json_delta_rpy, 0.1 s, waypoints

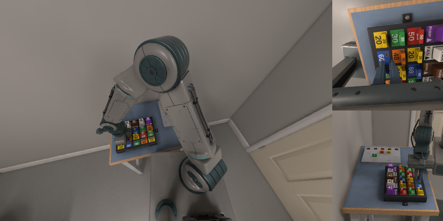R 247 366 82, 0 -1 -100, 99 16 0, 8. Camera -3 147 710, 59 -3 -81, -5 -100 0

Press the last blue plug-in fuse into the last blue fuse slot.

{"arm": {"position": {"x": -1.7, "y": 2.1, "z": -11.1}, "rotation": {"roll": 0.2, "pitch": 0.1, "yaw": 0.7}, "grip": 0.00}}
